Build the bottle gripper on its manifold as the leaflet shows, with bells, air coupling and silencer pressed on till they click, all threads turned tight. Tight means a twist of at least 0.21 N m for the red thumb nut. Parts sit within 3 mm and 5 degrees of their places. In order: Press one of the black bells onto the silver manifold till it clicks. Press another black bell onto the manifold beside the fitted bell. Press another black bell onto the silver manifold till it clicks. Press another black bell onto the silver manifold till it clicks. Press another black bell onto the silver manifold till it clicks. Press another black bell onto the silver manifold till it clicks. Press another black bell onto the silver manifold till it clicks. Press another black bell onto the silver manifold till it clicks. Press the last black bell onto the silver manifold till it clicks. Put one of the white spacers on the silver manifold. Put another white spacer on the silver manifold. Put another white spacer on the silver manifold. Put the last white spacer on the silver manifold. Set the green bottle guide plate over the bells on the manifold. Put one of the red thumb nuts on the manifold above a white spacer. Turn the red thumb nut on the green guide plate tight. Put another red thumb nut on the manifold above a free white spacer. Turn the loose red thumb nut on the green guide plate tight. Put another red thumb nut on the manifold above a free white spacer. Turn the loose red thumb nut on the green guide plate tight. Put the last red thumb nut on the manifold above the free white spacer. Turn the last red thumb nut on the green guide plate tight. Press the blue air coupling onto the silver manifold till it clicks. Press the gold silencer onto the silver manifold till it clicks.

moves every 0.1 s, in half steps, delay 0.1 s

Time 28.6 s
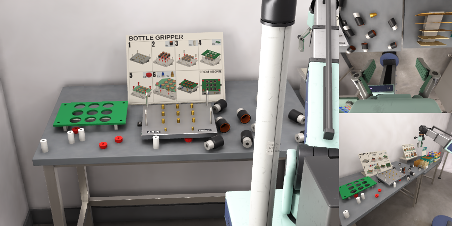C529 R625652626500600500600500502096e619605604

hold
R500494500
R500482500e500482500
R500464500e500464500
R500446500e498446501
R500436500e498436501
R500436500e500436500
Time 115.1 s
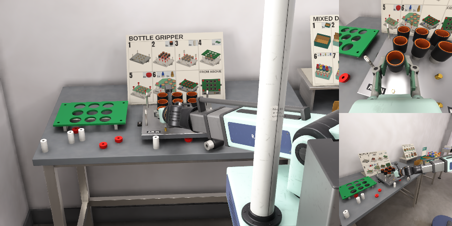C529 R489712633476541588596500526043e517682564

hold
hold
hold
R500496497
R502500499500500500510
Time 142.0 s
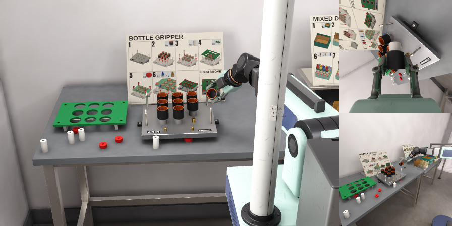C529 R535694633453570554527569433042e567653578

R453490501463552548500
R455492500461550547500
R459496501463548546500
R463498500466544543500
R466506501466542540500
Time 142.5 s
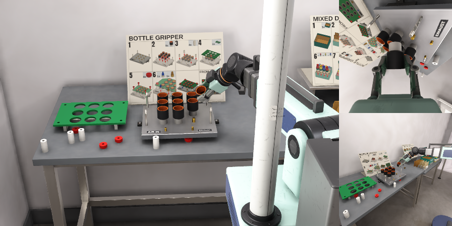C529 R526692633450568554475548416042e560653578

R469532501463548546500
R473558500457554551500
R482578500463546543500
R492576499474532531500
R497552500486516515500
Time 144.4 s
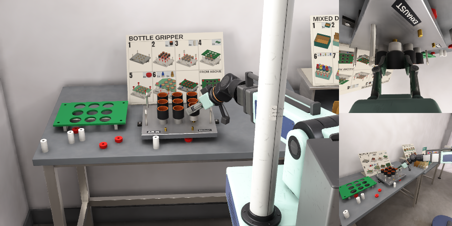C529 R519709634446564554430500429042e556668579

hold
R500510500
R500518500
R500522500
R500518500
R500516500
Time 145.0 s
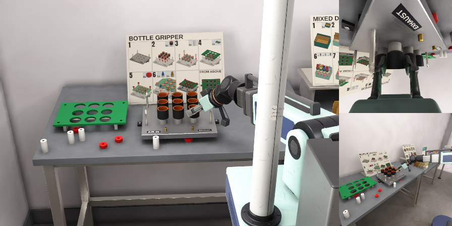C529 R519712634446564554430500429042e556670579

R500522500
R500522500
R500518500
R500506500
R500496500
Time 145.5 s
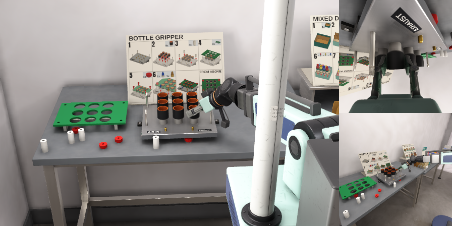C529 R519712633445563555429500429042e557671579

R500492500
hold
hold
hold
R500496500
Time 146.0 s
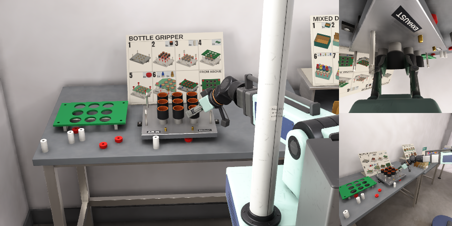C529 R519712634446565554430500429042e556670579

R502498499501500502510
R502500499501500502509
hold
hold
R500498500
R505480496
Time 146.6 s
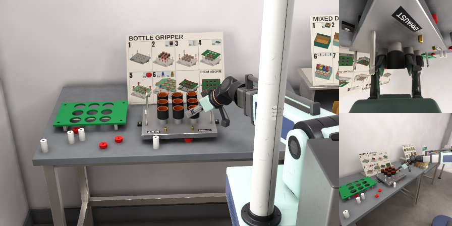C529 R519712633445564554430500429051e557671579

R506456492500498497500
R502430485504486483500
R494416478509470468497
R483436478514460458500
R475466477514456456500
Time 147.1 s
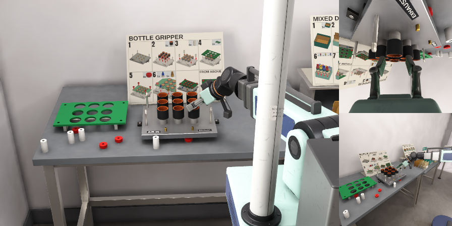C529 R519702631447567551435507424051e556661578

R465496475516454454500
R458506473516450451500
R455512470516444449500
R454514469513440448497
R451516468512434450500
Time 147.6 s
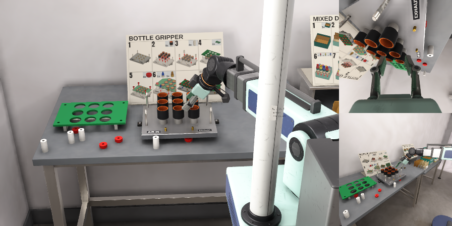C529 R512699626456579542473534410048e546652578

R450516467509432450500
R450516467508430451500
R450514467505428454500
R451514466503426458500
R451514466500426460497
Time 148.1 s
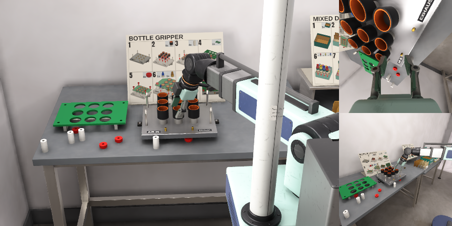C529 R501702619470591530534539414045e530650580

R451514466497424463500
R450514467495424464496
R452514470492426467500
R455514470491428471500
R459516472489432475500
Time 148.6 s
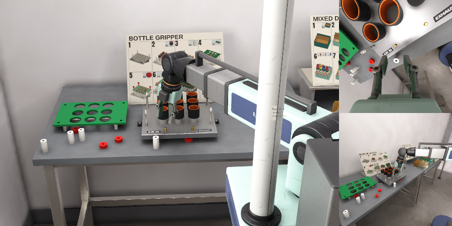C529 R491705612485598515583521448041e513649582

R464520473489436478500
R469534477487438479500
R477546483489444481500
R486540491491462487500
R493522495495480494500
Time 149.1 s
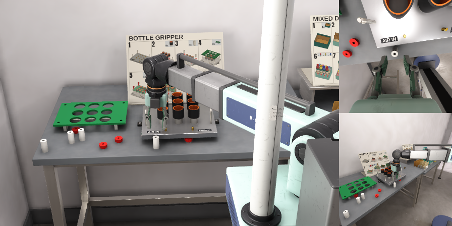C529 R483711606498600502600503492041e500653585

hold
hold
hold
hold
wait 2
R500518500
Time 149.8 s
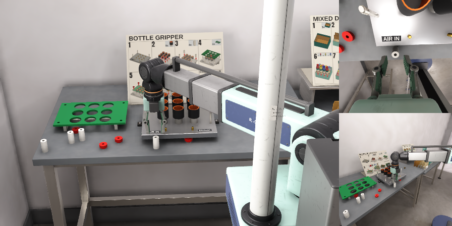C529 R482714606500600500600500501041e497655586

R500534500
R498552501
R500558503
R500548503
R500532500
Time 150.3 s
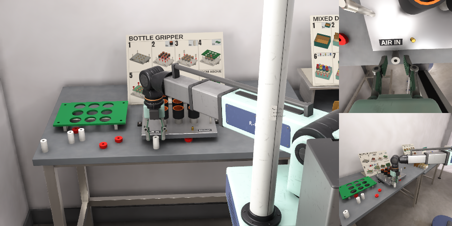C529 R482722606500600500600500501041e497662586

R500514500
R500506500500500500469
R500502500
hold
hold
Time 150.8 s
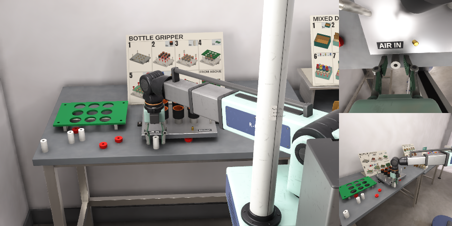C529 R482725606500600500600500501038e497665587

hold
hold
R500496500
R500476500500502500500
R500452503500508500500
R492424521500526500500
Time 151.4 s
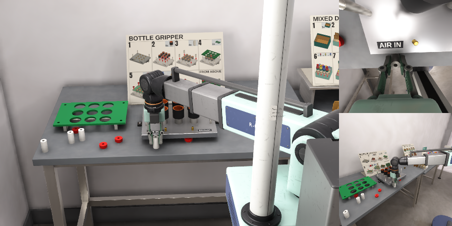C529 R482724606500600500600500501021e497664586

R484408543500548500500
R476408564500564500500
R471416576500570500500
R467422584500576500500
R464428587500576500500
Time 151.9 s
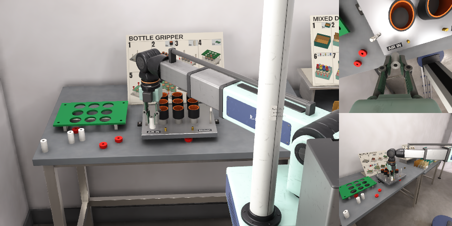C529 R479707615500600500595500467021e494649595

R471450573500564500500
R478476554500546500500
R488496529500526500500
hold
R500500503503504500500
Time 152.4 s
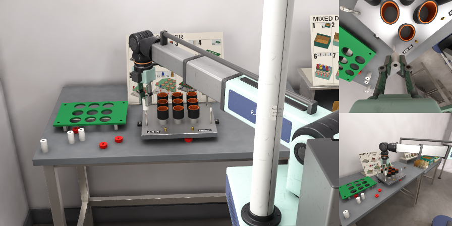C529 R473697629500600499572499431021e488641609

hold
R500500500
R500500500500500500500
hold
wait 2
R500506500
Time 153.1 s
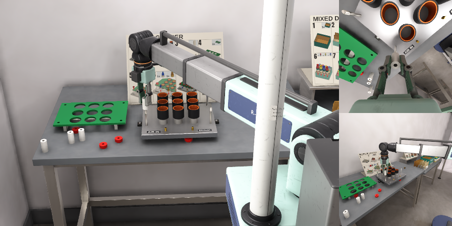C529 R473697630500600500571500430021e488641609

R500512500
R500516500
R500516500
hold
hold
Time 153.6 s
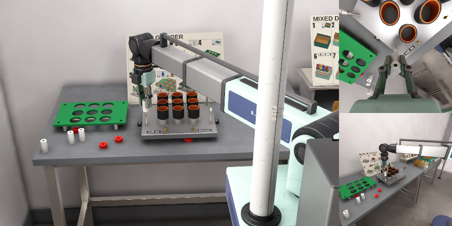C529 R473700630500600500571500430021e488643609

hold
hold
R500522500
R500544500
R500568500
R500576500
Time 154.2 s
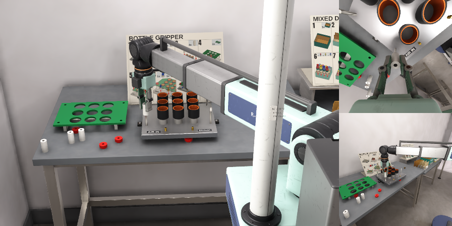C529 R473704630500600500571500430021e488646609

R500566500
R500544500
R500522500
hold
hold
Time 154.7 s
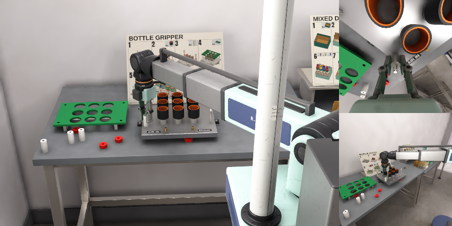C529 R473715630500600500571500430021e488657609

hold
R500500500500500500513
hold
hold
hold
R500498500
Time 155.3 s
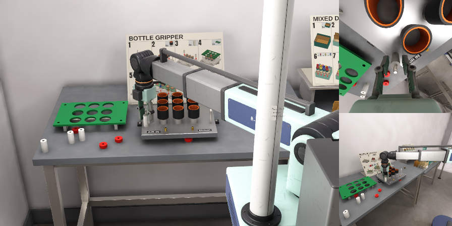C529 R473715630500600500571500430034e488657609

R500482500
R497462500
R486446499500508500500
R468444496500516500500
R437466491500532500500
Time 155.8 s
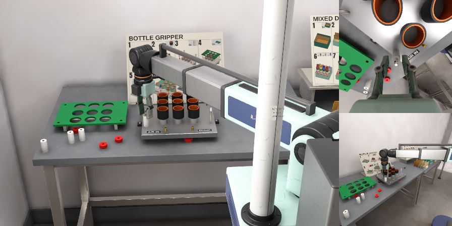C529 R472709630500600500569500428034e487652609

R409490490500544500503
R389508488500554500500
R380518488500558500500
R379520486500560500500
R379520486500560500500
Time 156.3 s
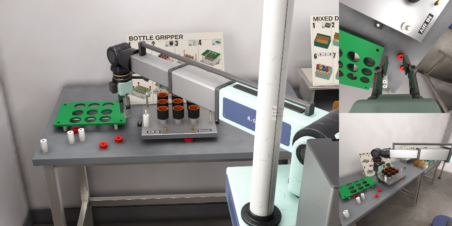C529 R451708628500600500540500409037e470650609

R379520486498560501500
R379520486500560503500
R379520486501560502500
R381518485500558500503
R397516489500550500500
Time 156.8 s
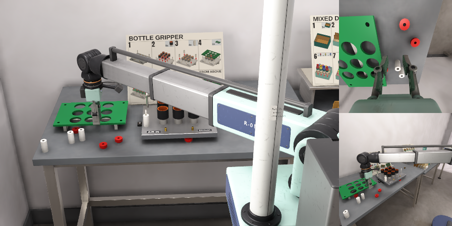C529 R425712625500600500497500400037e446654608

R421512492500538500500
R454508495501524502500
hold
hold
R500500500498500501500
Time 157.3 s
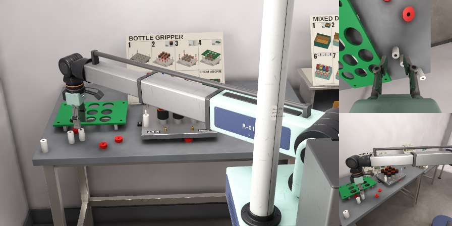C529 R412714624500600501474501403040e431656607

hold
hold
hold
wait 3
R500514500
R500532500
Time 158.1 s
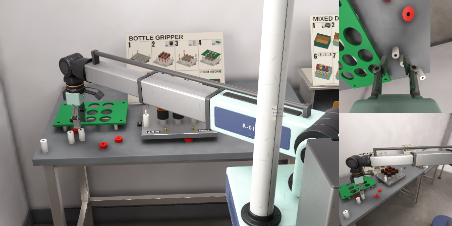C529 R412714624500600500475500403040e431656607

R500550500
R500556500
R500548500
R500532500
hold
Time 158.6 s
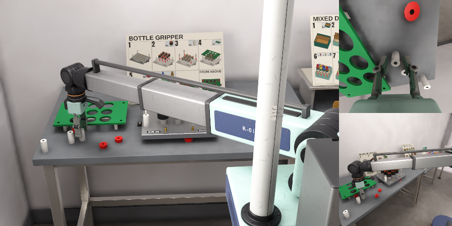C529 R412724624500600500475500403040e431664607

hold
hold
R500502500500500500470
hold
hold
hold
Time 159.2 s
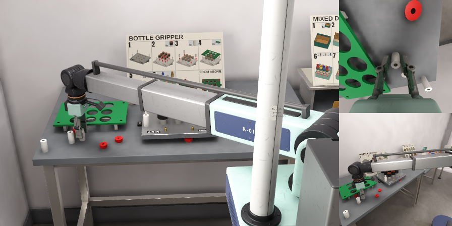C529 R412725624500600500475500403021e431666607

hold
hold
R500488500
R500466500
R512442508500502500500
R534426524500506500500
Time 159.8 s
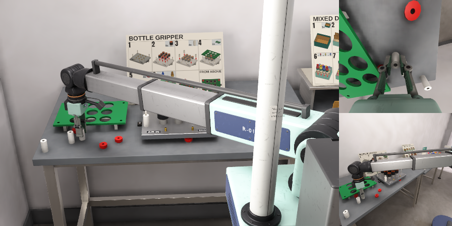C529 R412723624500600500475500403020e431664607

R558430542500508500500
R574446555500510500500
R585458561500510500500
R593466567500512500500
R597466572500512500500
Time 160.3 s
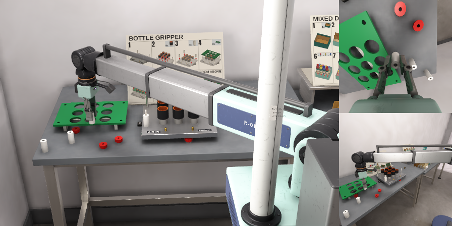C529 R424710632500600500469500405020e442653614

R600466575502512499500
R603466575502512499500
R603468575500512497500
R603468575499512498500
R603468575500512500500
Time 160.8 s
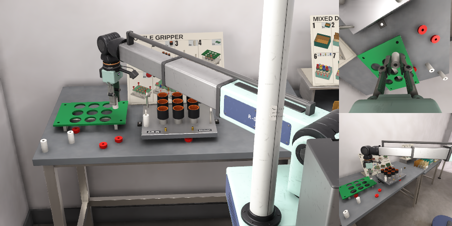C529 R445703647500600500461500408020e461646628

R603466575500512500500
R603466572500512500500
R589476566500510500500
R569496551500508500500
R543508531502506499500
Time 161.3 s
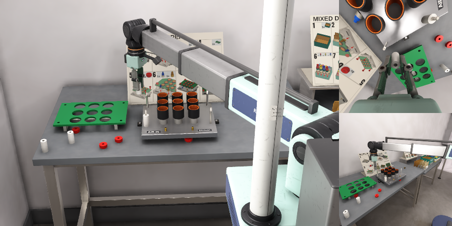C529 R467696663500600500453499412020e481640642

R520510514
hold
hold
R500500500
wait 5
R500506500
R500510500
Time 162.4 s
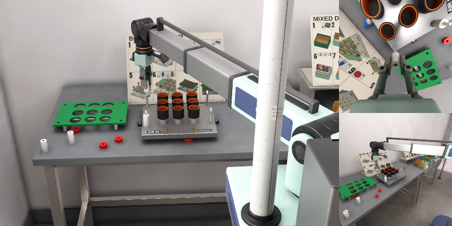C529 R473697667500600500450500413020e485641645

R500516500
R498516501
hold
hold
R500500500
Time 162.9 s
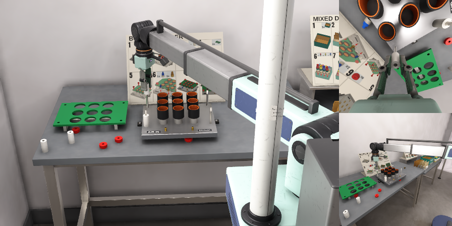C529 R473700667500600500450500413020e485643645

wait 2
R500520500
R500544500
R500568500
R498578501
R500566500
